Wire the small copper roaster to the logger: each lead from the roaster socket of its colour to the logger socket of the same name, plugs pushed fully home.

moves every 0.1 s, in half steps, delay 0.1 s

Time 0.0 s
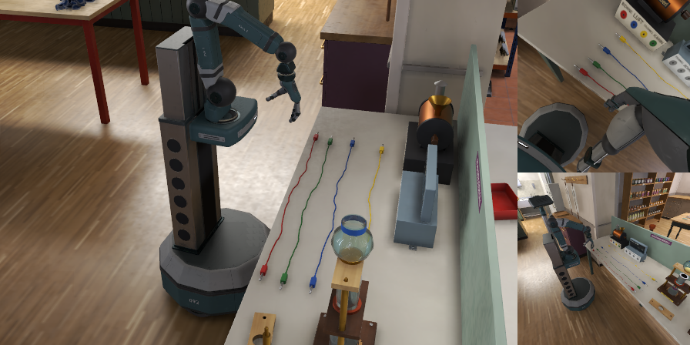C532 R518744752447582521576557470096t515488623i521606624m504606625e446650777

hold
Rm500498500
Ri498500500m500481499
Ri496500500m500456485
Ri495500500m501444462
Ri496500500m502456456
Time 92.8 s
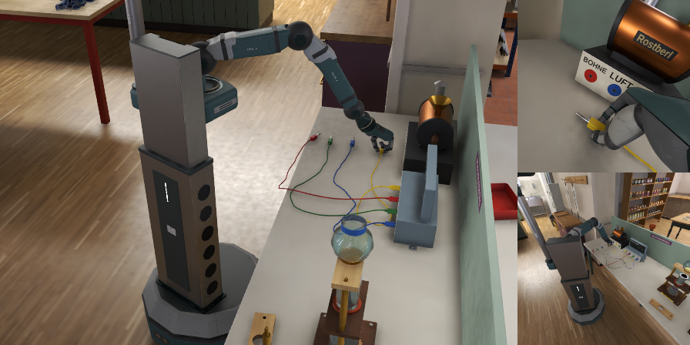C532 R616785742507596525596500473006t516531624i516561626m506543574e533664729

Rt500503499i500496498m500500499
Rt500507498i501492497m500500497
Rt501511497i502489496
Ri502490497m500500497
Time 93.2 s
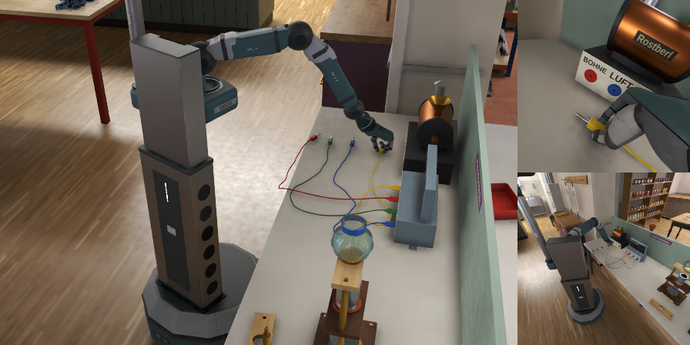C532 R616785742507596525596500473005t515531624i516558625m506544574e533664729

Rt500509497i501492497m500500497
Rt501510498i501491497m500500497
R500498500t501513496i502488495m500500497
R498488496502504501500i502488496m500500497
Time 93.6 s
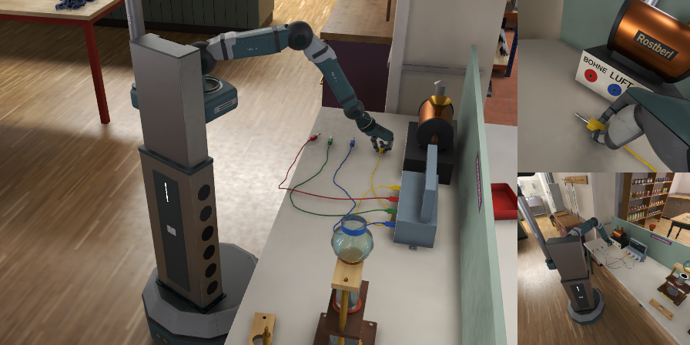C532 R616785742507597525596500473004t515532624i516558625m506544570e533664729

R498476492506510502500t501511497i502489497m500500497
R497466486511516505500t501508498i501492498m500500497
R493466484514520509500m500500497
R492470483515524510500m500500497
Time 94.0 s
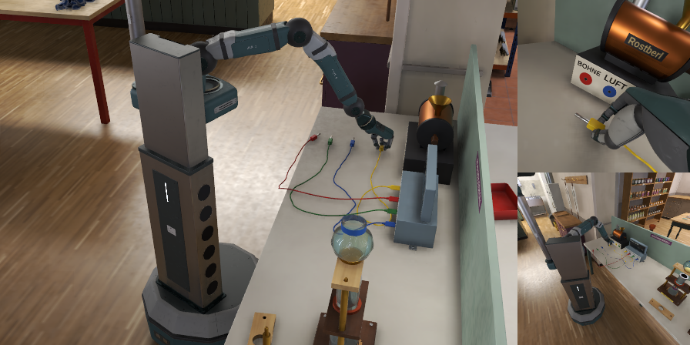C532 R616781740507595529594503467004t515532624i516558626m506544566e532660728

R492476483517528511500
R492482483520530510500
R492488486520532510500m500501499
R492490486519530512500
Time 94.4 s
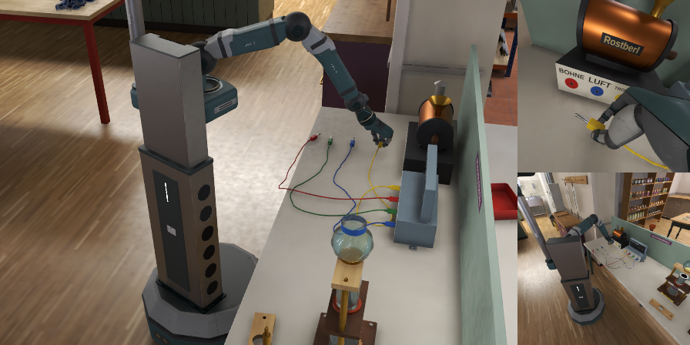C532 R614776737507592539586515451004t515532624i516558626m506544564e530655726

R490494486517530511500
R490496486517530511500
R490498486517532511500
R491498487517532511500
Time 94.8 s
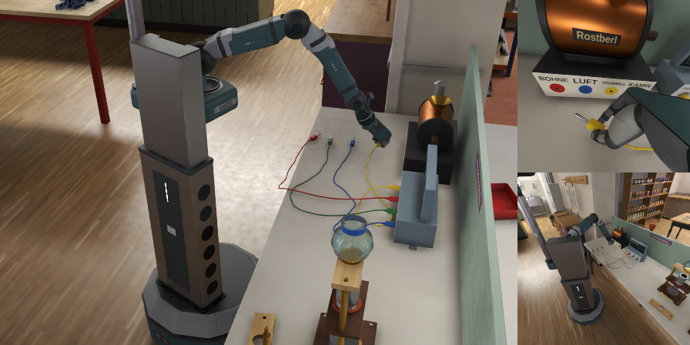C532 R612774735510586549571528436005t515532624i516558626m506545563e530653725

R490500489515532510500
R490502489515532510500
R489502488514532511500
R489504488514532511500
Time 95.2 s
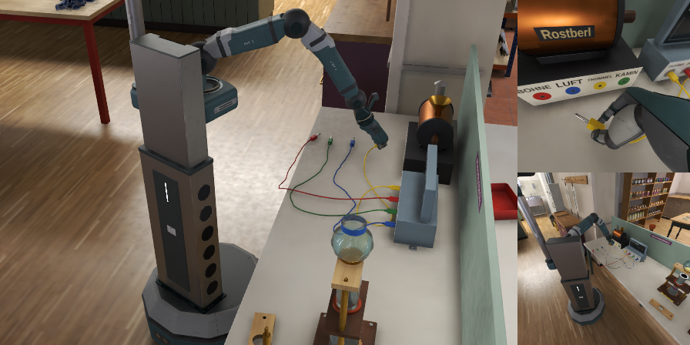C532 R611774733517581556552541425005t515532624i516558626m506545563e529652724

R490504489514532511500
R490504489512534510500
R490502489512534510500
R492502490512534510500
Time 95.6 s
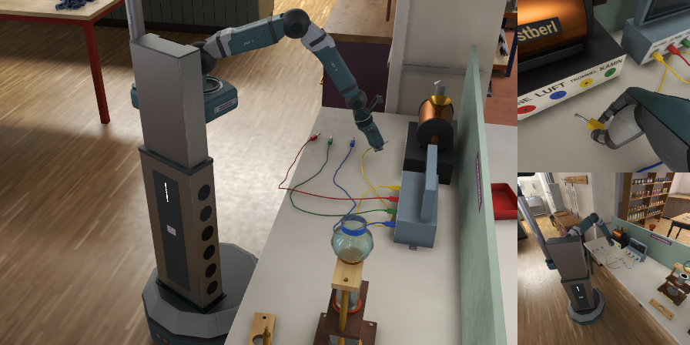C532 R609775731524577560530553420005t515532624i516558626m506545563e529651723

R492504490512534510500
R495504490511534509500
R495504490510532511500
R500506488510532511500
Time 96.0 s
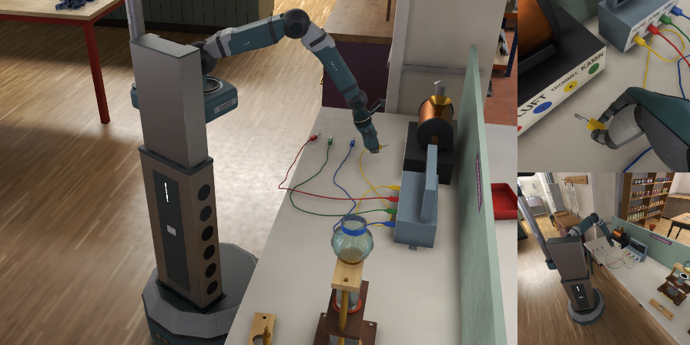C532 R607775729534573559506561421005t515532624i516558626m506545563e529651722

R509508489508532510500
R530510486507526507500
R547512485504520505500
R546510487t502509498i501491497
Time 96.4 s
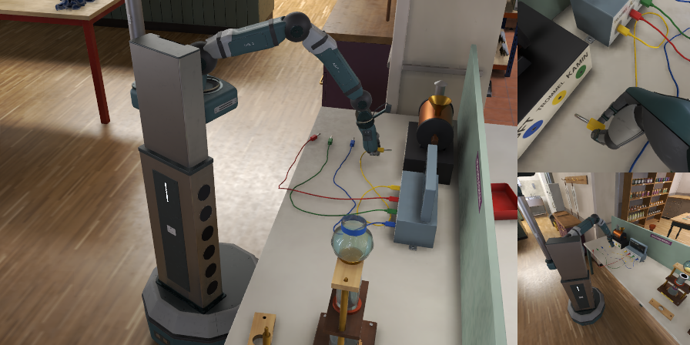C532 R610777726542572555485565426005t515532624i516558626m506545563e530655722

R534504491500504500500t502511497i501489496
Rt502509498i501491497
R504498498t502508498i501492497
hold
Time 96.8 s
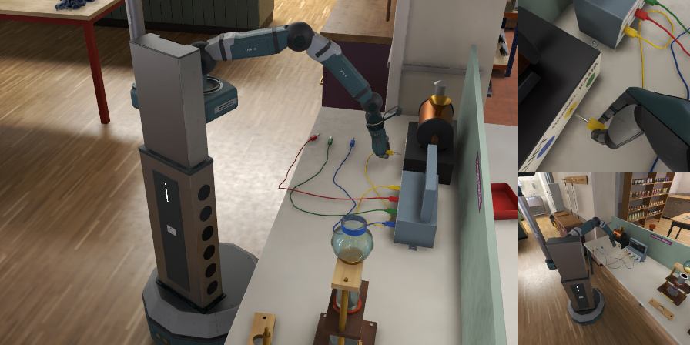C532 R617778724544572554480566427004t516532624i516558626m506545563e532662721

hold
R509500496499500497500
R517498492
R520498491499502497500
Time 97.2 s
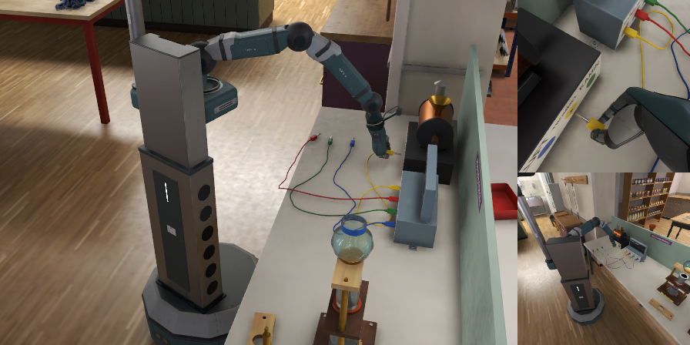C532 R618778724544572554481566427005t516532624i516558625m506545563e532662721

R520498494
hold
hold
hold
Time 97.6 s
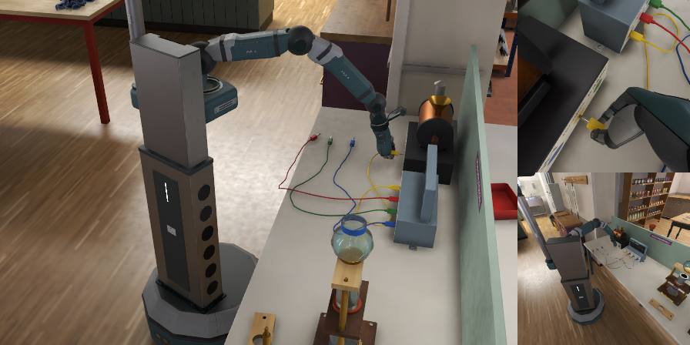C532 R622778722545571553481566427005t516532624i516558625m506545563e533665720

R508498498t500511497i501490497
R517498496t501517494i503484494m500500501
R519498496t502520493i504481492
R522496495t504524491i505476489m500501500
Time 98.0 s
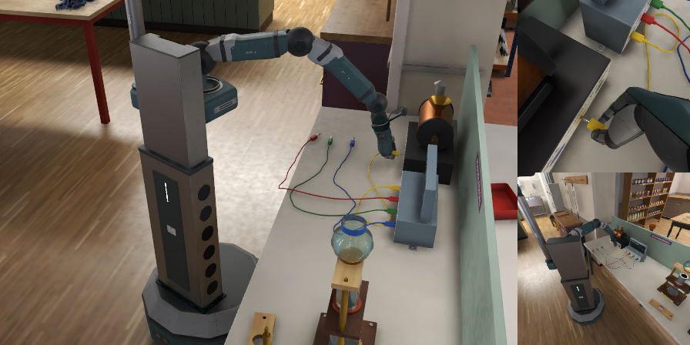C532 R623778722545572553481566427004t515533624i516558626m506545563e533666720

R525496494t504527488i505471485m500500499
R529494495t505531485i505468482
R530496493t507535482i508465479
R529496495t508538480i509461476
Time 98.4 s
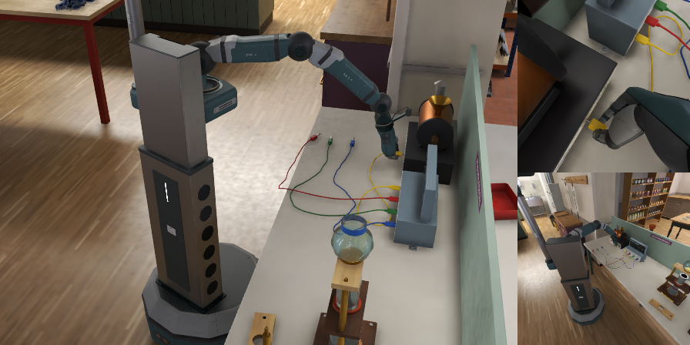C532 R626778721545572553480566427003t514534623i516558625m506545563e534671720

R519496496t508539478i509459474
R517494496t508539478
hold
hold
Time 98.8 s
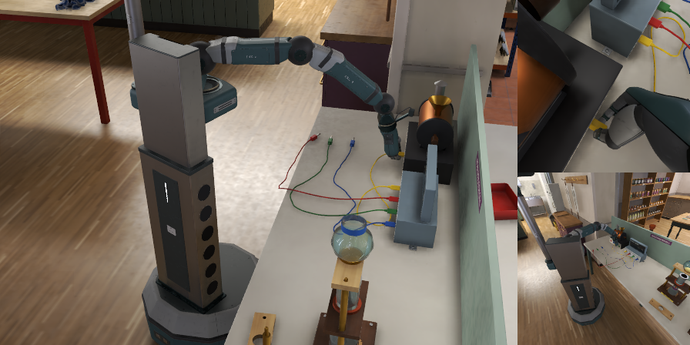C532 R628778721544572553480566427002t513535623i516558625m506545563e534674719

R508496498t508536480i509461476
R503496499t507530486i507467482
R498498499499498497500t505524490i505473487
R493498500t504519493i504479491
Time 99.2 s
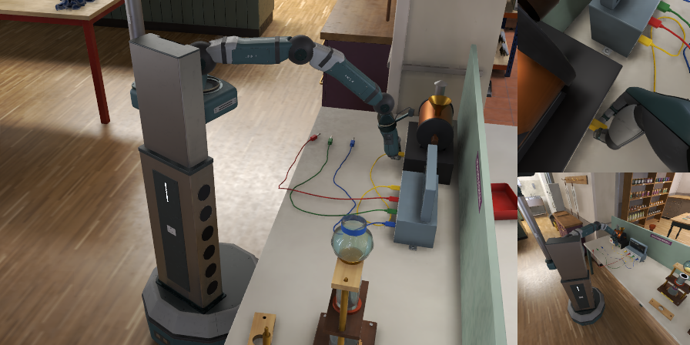C532 R628778721545572553480566427002t513534623i516558625m506545563e534672719

Rt503516495i503481493
Rt501514495i502484493
Rt501513496i502485495
Rt501512496i502487495
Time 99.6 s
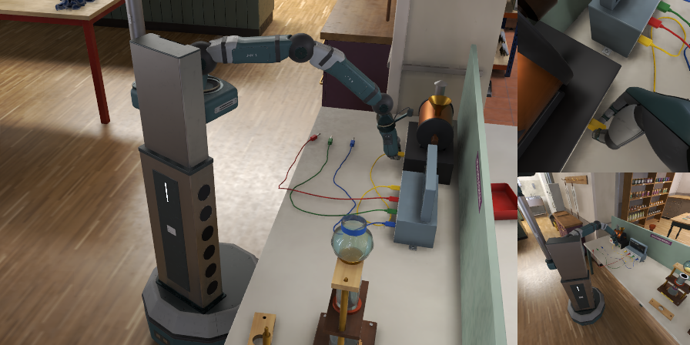C532 R628778721545572553481566427004t514533624i516558625m506545563e534671719

Rt501509498i502490497
R498496499t500503499i500496499
R499496497t500499500i500501500
R499496497t500497500i499503500
R497496498t500495500i499505500
R490490494498498499500t501492500i500509499m500499505
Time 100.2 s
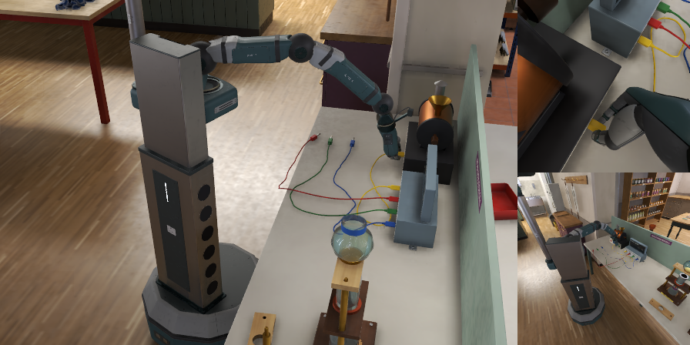C532 R628777721545572553481566427007t514531624i515560626m506545563e534671719

R483482489498494496500t501495500m500499504
R472470487496488495500t501498500i500505499m500499508
R463464488493482493500i500501500m500500505
R461466499491474492500m500500503
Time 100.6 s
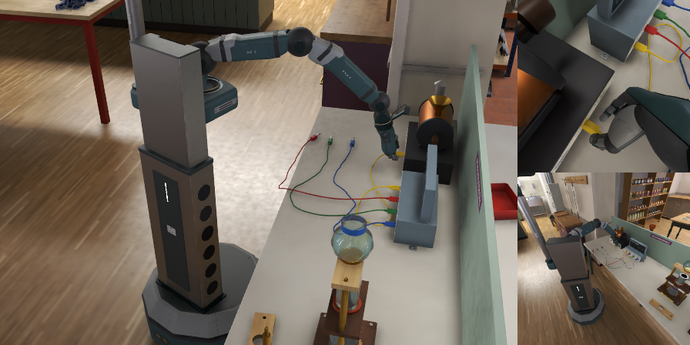C532 R624774719544572554486565425016t515525624i515568625m506544567e532664718

R462474512489468491500m500500502
R469480523488466490500m500500502
R472484530488464490500
R474486531488466490500m500500502
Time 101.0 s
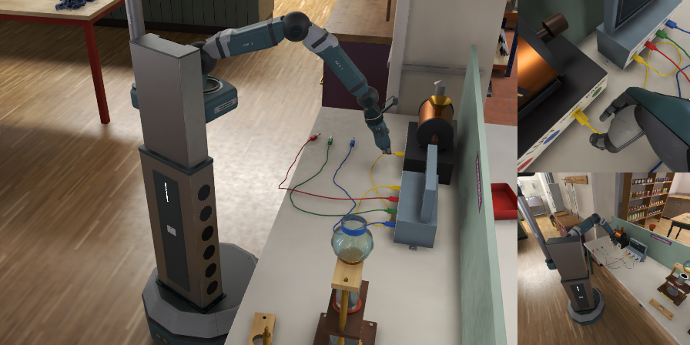C532 R616768720537573557507559420016t515525624i515568625m507543571e529651718

R474486531488466490500m500500502
R474490533486466491500
R474494533486466491500
R475498532486466489500
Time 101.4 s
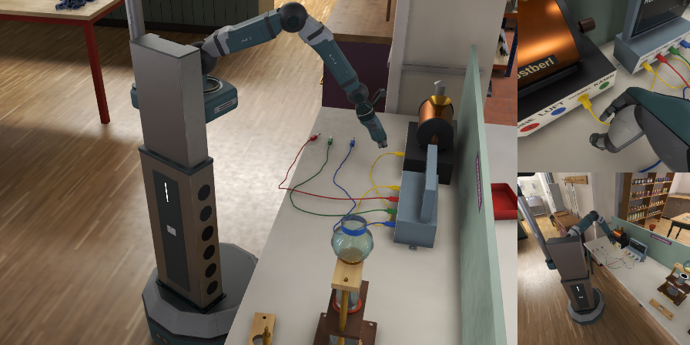C532 R610765727528576559532550420016t515525624i515568625m507543573e526645721

R474502533486466489500
R474504533485468490500
R474504533485468490500
R473508532485468490500
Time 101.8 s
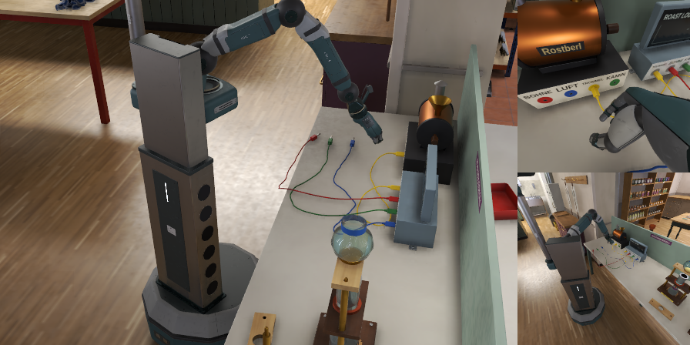C532 R605766733520580556554539425016t515525624i515568625m507543574e525642724

R474510533483468489500
R474510533484468488500
R474512533484468488500
R474514533483468489500
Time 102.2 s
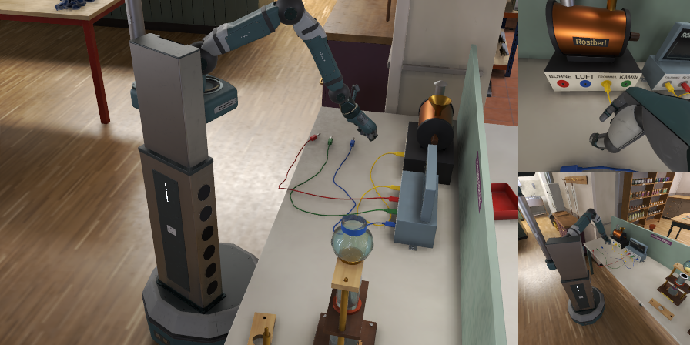C532 R599768739514585551573525437016t515525624i515568625m507543574e524641727

R474514533483468489500
R474516533483468489500
R473516532484470488500
R475516529486472489500
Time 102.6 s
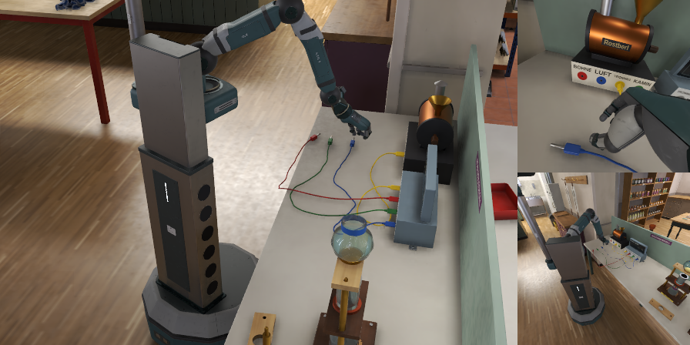C532 R594771746510590542588512453016t515525624i515568625m507543574e525641731

R479514527488476490500
R484510521490482494500
R491506514493488496500
R495504508
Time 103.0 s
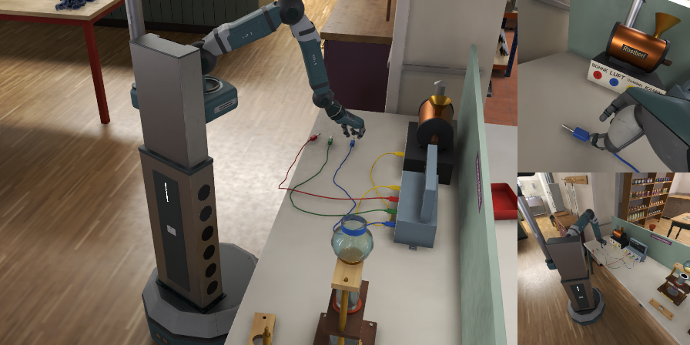C532 R589774750510593535595501468016t515525624i515568625m507543574e525643734

hold
hold
hold
R502510504
R502524508500498500500
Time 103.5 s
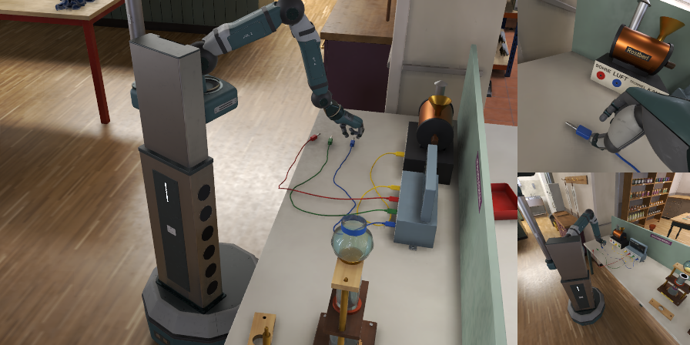C532 R588774751510594534596500471016t515525624i515568625m507543574e525643735

R503538514
R504542517500498500500t500503500i499497500
R503540514500498500500i500497500
R503530511t500503500i500497500
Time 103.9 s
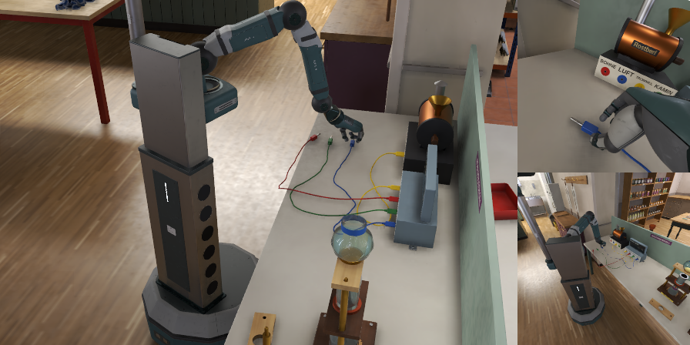C532 R589781754509594534596500472015t515526624i515568625m507543574e528649736

R503516507t500503500i500496500
R501506503t500503500i500496500
Rt500503500i500496500
R500502500t500503500i501496500
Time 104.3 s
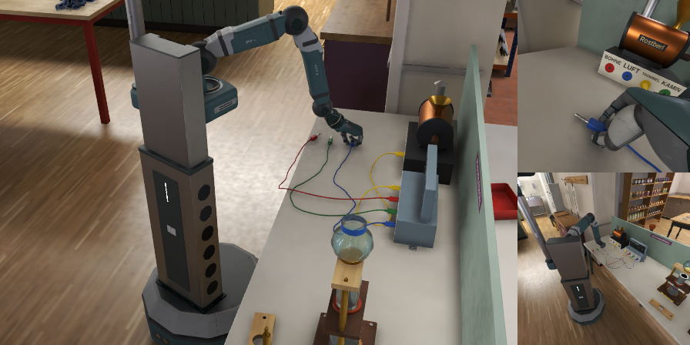C532 R589785755509593534596500473009t515529624i515564625m507543574e529653737

Rt500503500i501496500
Rt500504500i501496500
Rt500499500i500495500
Rt500503499i500497499
